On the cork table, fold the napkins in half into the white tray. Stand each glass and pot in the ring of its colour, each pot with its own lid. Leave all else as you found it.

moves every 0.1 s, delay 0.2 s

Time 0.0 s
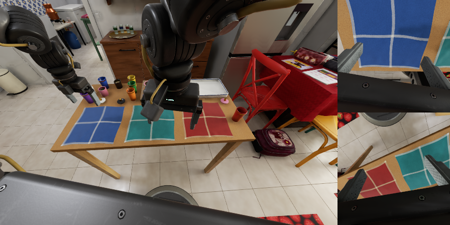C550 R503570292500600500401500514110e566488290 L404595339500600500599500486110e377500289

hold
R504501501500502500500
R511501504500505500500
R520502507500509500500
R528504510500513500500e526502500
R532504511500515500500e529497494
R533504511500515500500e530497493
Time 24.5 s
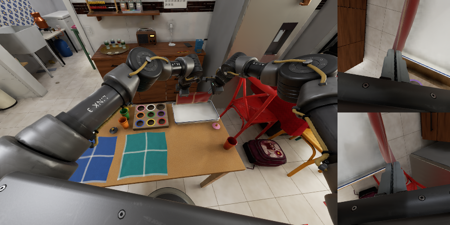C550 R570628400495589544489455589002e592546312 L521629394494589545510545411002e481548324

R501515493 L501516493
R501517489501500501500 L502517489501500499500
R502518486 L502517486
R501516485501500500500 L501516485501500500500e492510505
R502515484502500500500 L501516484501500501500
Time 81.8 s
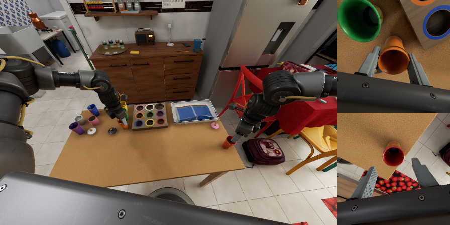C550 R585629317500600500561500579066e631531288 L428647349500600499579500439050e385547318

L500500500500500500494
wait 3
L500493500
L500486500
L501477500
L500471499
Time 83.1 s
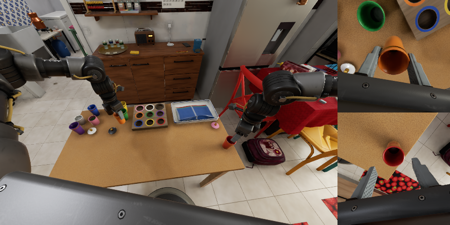C550 R585629317500600500561500579066e631531288 L428628349500600500579500439050e383537315

L523487520
R501500500 L529495525e533493519
L531498527e536495519
L532500527e537498518
L529502525
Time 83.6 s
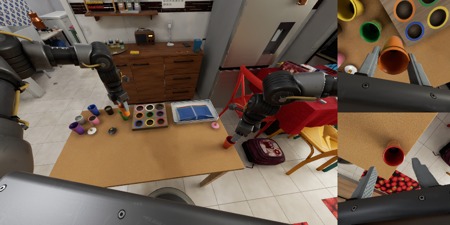C550 R585629316500600500561500579066e631531288 L439622359500600499579499439050e395533322

L523508521
L516516514
L508521507
L502522503
L500522500
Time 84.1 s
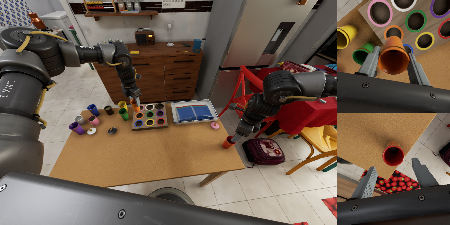C550 R585629316500600500561500579066e631531288 L449627368500600499579499439050e408537328

L500522499
L500517499
L500513500
L500506500
hold
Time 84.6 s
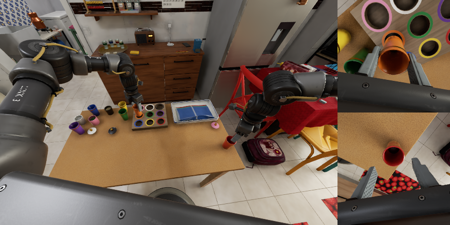C550 R585628316500600500561500579066e631531288 L450637368500600499579500439050e409543330

hold
hold
hold
L500503500
L500506500
L500509500
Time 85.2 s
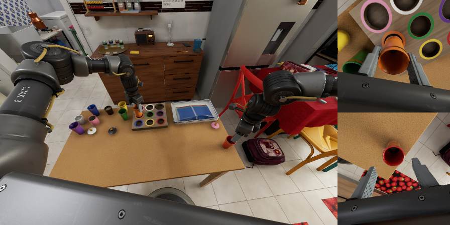C550 R585628316500600500561500579066e631531288 L450638368500600500579500439050e409544330

L500510500
L500511500
L500511500
L500509500
L500506499
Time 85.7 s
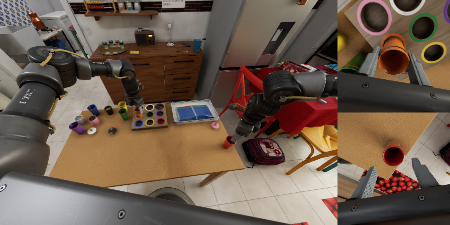C550 R585628316500600500561500579066e631531288 L450643368500600499579500439050e410548330

hold
hold
hold
L500502499500500500516
hold
hold
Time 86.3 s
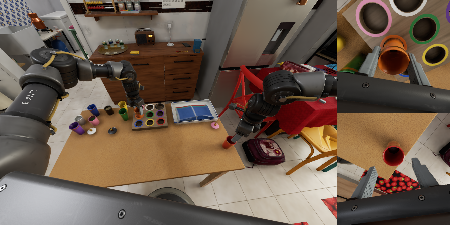C550 R585629317500600500561500579066e631531288 L450645369500600500579500439050e410548331

hold
hold
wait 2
L499500500
Le500497500
hold
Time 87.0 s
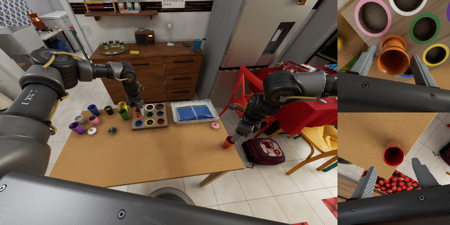C550 R585628317500600500561500579066e631531288 L450645368500600500579500439066e410549330

hold
hold
L501494500
L500486500
L499478500
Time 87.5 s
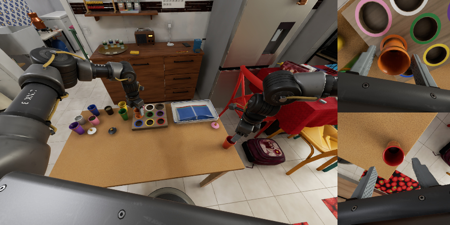C550 R585628316500600500561500579066e631531288 L450645368500600500579500439066e410548330

L495474500
L483478499
L469486498
L460495497e472493488
L458499498
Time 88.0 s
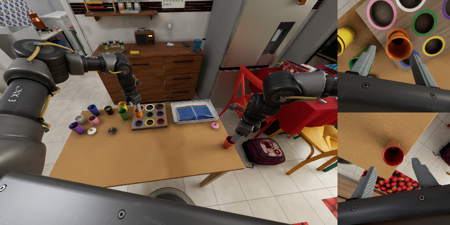C550 R585629317500600500561500579066e631531288 L443634368500600500579500439066e403541327

L460504498
L466509498
L478517498
L491523499
L498523500
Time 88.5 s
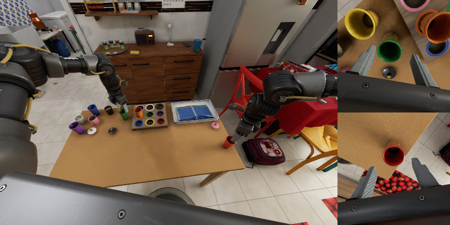C550 R585628317500600500561500579066e631531288 L425637367500600500579500439066e392543322

L501518501500500500500
L501512500
L500508500
L500504499
hold
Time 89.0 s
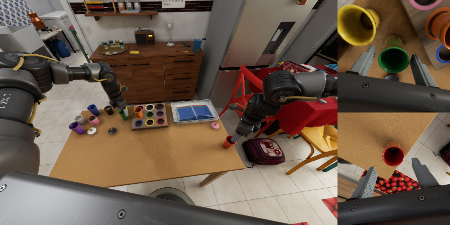C550 R585628316500600500561500579066e631531288 L424646367500600500579500439066e393548323

hold
L500500500
hold
L500500500500500500494
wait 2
L500500500500500500494
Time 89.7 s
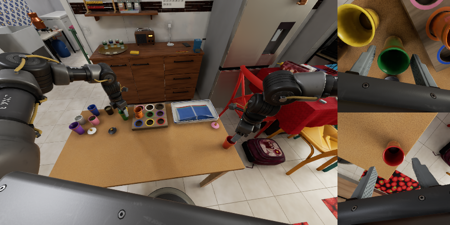C550 R585628316500600500561500579066e631531288 L425647367500600500579500439060e393548323

hold
L500500500500500500494
hold
hold
hold
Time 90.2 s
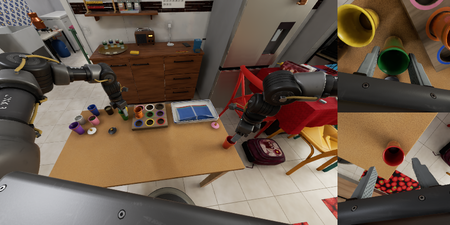C550 R585628316500600500561500579066e631531288 L425647367500600500579500439052e393548323

L500499499500500500494
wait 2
L500500500
L500499500
L500493500
L500486500e500488499
L500477500
L500470500
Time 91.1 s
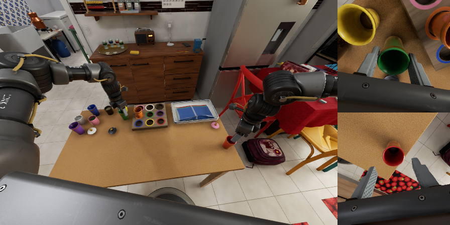C550 R585628316500600500561500579066e631531288 L424644367500600500579500439052e392546322

L500466500
L500466500
L501467500
L503468500
L514474501
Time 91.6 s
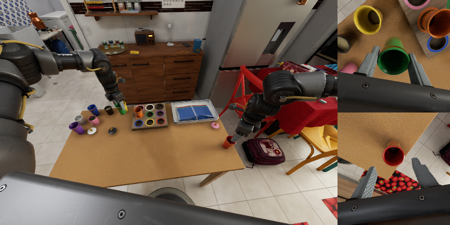C550 R585628316500600500561500579066e631531288 L425628367500600500579500439052e391537320

L527482502e518488507
L537491503e526491511
L541497503
L543499503
L542500503
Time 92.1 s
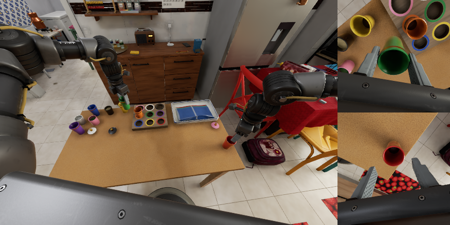C550 R585628316500600500561500579066e631531288 L438619368500600500579500439052e400532324

L542500503
L542500503
L542502503
L538506503
L526512502e523507506
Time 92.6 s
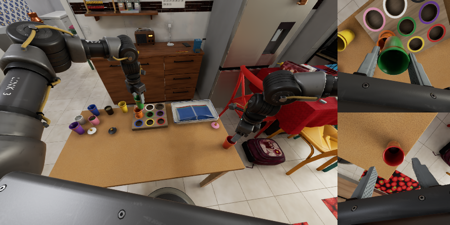C550 R585628316500600500561500579066e631531288 L460620370500600500579500439052e417533330

L513518501e513509504
L504522500e505512503
L500524500
L499523500
L500522500
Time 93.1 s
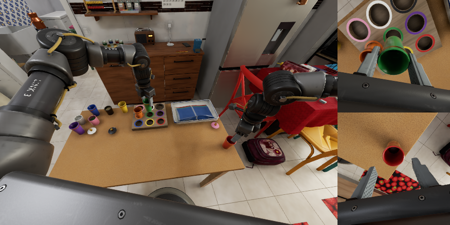C550 R585628316500600500561500579066e631531288 L468629371500600500579500439052e425539333

L500518499
L500513499
L500506500
L500502500
hold
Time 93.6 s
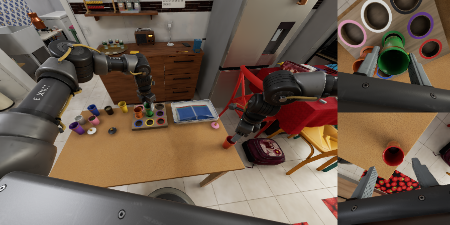C550 R585628316500600500561500579066e631531288 L468638370500600500579500439052e425544333

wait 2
L500502500
L500505500
L500508500
L499510500
L499510499
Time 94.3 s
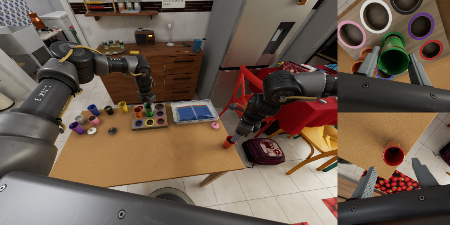C550 R585628316500600500561500579066e631531288 L468639371500600500579500439052e425546334

L500510499
L500508500
L500506500
hold
hold
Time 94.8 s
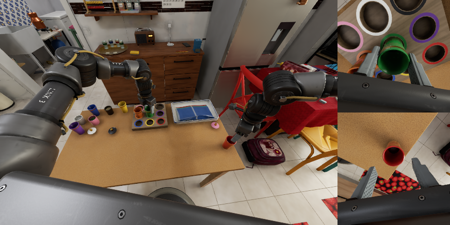C550 R585628316500600500561500579066e631531288 L467644371500600500579500439052e426549334

hold
L500500500500500500515
hold
hold
hold
hold
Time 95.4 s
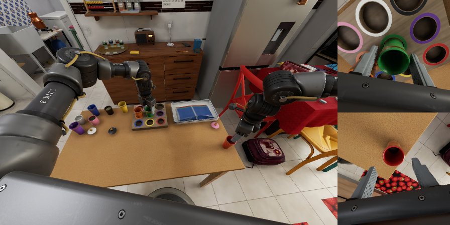C550 R585628316500600500561500579066e631531288 L467645371500600500579500439067e426549334

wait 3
L500493500
L500485500
L497476501
L492473501e492480497
L478479506e485483496
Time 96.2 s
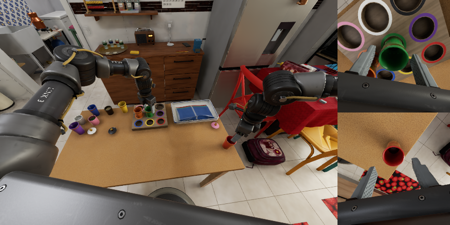C550 R585628316500600500561500579066e631531288 L467639371500600500579500439067e425546333

L464491510e478491495
L455498513e476497495
L454500514e475499494
L454500513e477500494
L455500512e479500494
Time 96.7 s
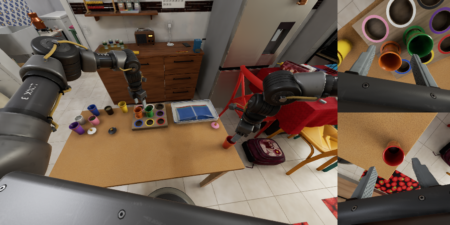C550 R585628316500600500561500579066e631531288 L450634376500600500579500439067e415541331

L455500512e483500495
L455500513
L456503513
L459507512
L473515508
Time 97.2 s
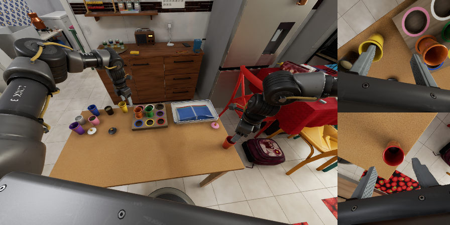C550 R585629316500600500561500579066e631531288 L426634382500600500579499439067e406542328

L488522503
L497524500e500519502
L500520501e501519502
L500514500e501512501
L500510500
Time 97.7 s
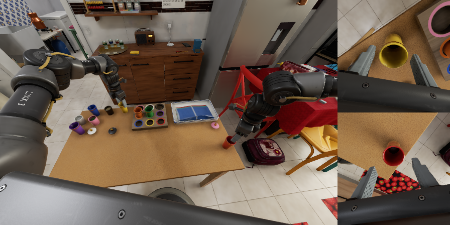C550 R585629316500600500561500579066e631531288 L419644384500600500579500439067e405551329

hold
hold
hold
L500500499500500500494
hold
L500500500500500500494
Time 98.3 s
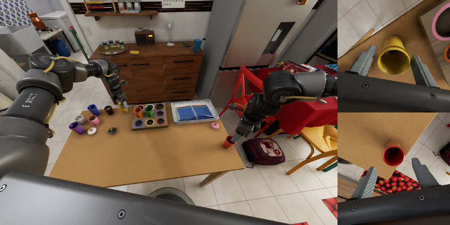C550 R585628316500600500561500579066e631531288 L419646384500600500579500439067e405552329

L500500500500500500494
hold
L500500500500500500494
hold
L500499500500500500494
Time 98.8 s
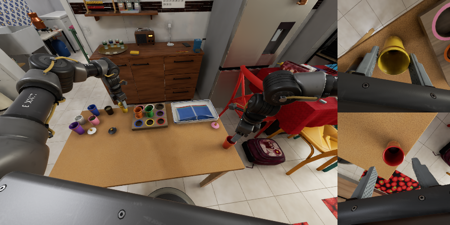C550 R585628316500600500561500579066e631531288 L419647384500600500579500439051e405552329

hold
L500500500500500500494
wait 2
L500493499
L500485500
L500476500
L501470500
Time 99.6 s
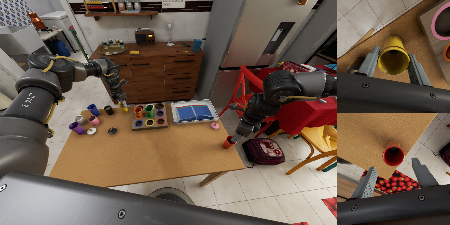C550 R585628316500600500561500579066e631531288 L419644384500600500579500439051e405550329

L500467500
L500467500
L500467499
L502468498
L511474493
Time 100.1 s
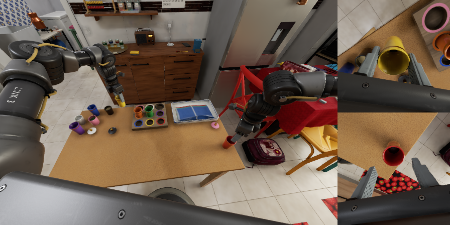C550 R585628316500600500561500579066e631531288 L419628384500600500579500439051e403541327

L522481487e498484496
L531489482e498488497
L535496479e499493498
L536499478e503492499
L535500478e506491500
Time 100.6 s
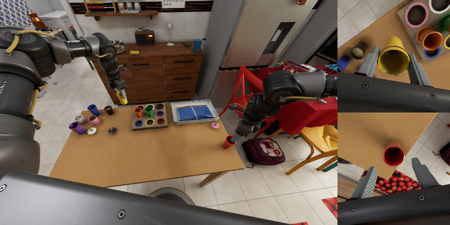C550 R585629317500600500561500579066e631531288 L430620377500600500579500439051e402534326

L535499477e507493501
L535499478e507497502
L536499478e511499504
L536500478e514500505
L536500478e516496504
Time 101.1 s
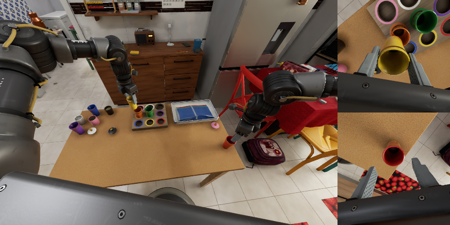C550 R585629317500600500561500579066e631531288 L449620366500600500579500439051e406531327

L536500478e520489503
L534502479e521492504
L531506480e519500505
L521513486e513507505
L510519494
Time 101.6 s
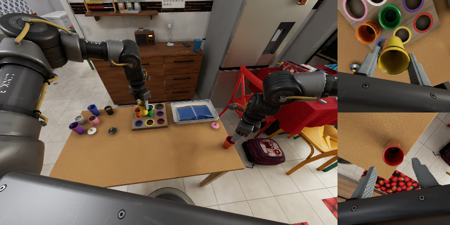C550 R585629317500600500561500579066e631531288 L467621355500600500579500439051e416529329

L503522499
L500523499
L500523500
L500521500
L500518500
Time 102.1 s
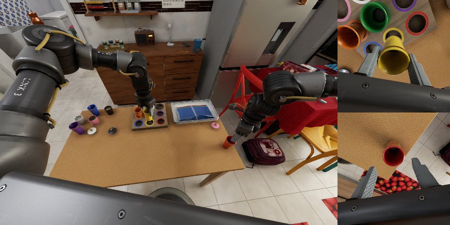C550 R585628316500600500561500579066e631531288 L470632354500600500579500439051e419536331

L500513499
L500507500
hold
hold
hold
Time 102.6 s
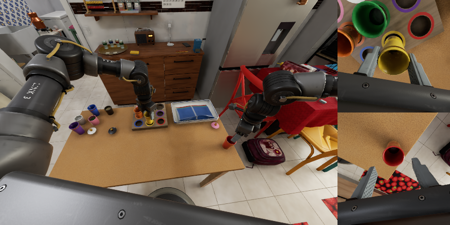C550 R585628316500600500561500579066e631531288 L470638354500600500579500439051e420541332

L500502499
L500505499
L500508499
L500510500
L500511500
L500510500
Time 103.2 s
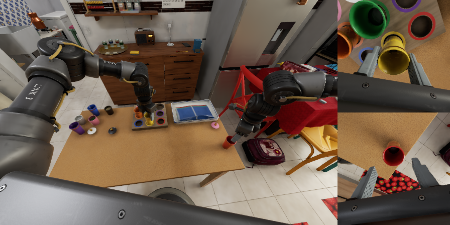C550 R585628316500600500561500579066e631531288 L470641354500600500579500439051e420543332

L500507500
L500505500
hold
hold
hold
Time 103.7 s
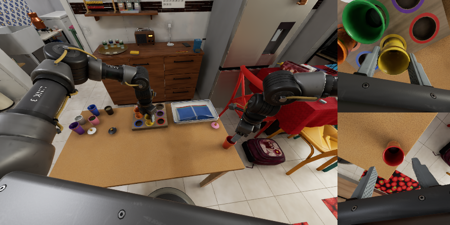C550 R585628316500600500561500579066e631531288 L470645354500600500579500439051e421546333

L499500499500500500515
hold
hold
hold
hold
hold
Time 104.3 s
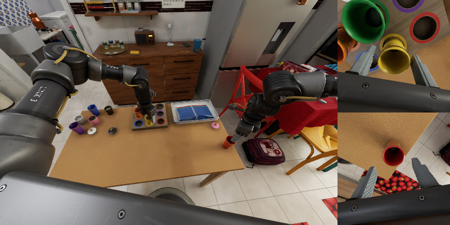C550 R585628316500600500561500579066e631531288 L470645353500600500579500439066e420546333

L500493500
L500485500
L497476500
L492473499
L477479497
L462490495
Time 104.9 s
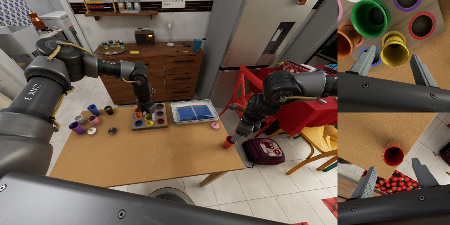C550 R585629316500600500561500579066e631531288 L468636353500600500579500439066e417540332

L453497494
L451500494
L452500494e461498483
L454500493e461498481
L454500493e461500479
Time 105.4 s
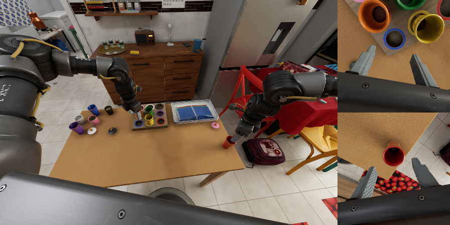C550 R585628316500600500561500579066e631531288 L446634350500600500579500439066e398538324

L453500494e464500478
L452500494e466500477
L452500494e466501475
L453500494e469503475
L453500494e469503473
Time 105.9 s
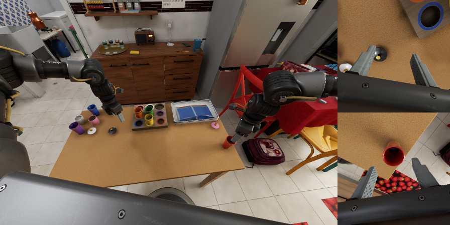C550 R585629316500600500561500579066e631531288 L422634347501600500579499439066e379539312

L454500494e473502474
L454500493
L453500494
L453500494
L453500494
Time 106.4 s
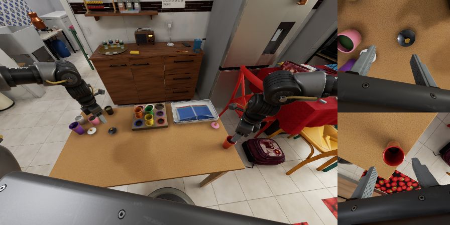C550 R585628316500600500561500579066e631531288 L397634343500600499579499439066e365540298

L453500494
L453500494
L453500494e488503481
L453502494
L457506495
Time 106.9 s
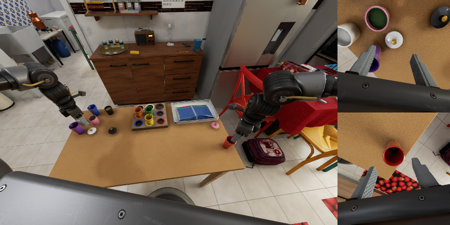C550 R585628316500600500561500579066e631531288 L373634340501600499579499439066e356544286

L471515495
L486522498
L496524500
L500521500e500512502
L501515500e499512501
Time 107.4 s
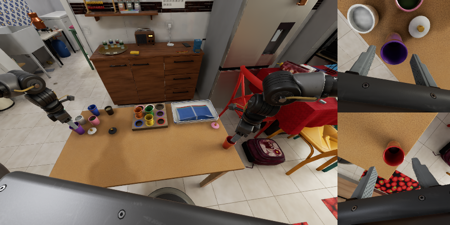C550 R585629316500600500561500579066e631531288 L360642338501600499579499439066e354548283

L500509499
L500504500
hold
hold
hold
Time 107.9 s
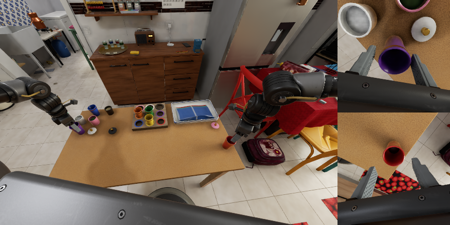C550 R585629316500600500561500579066e631531288 L360647338500600499579499439066e354551284

L500499500500500500494
hold
L500500500500500500494
L500500500500500500494
hold
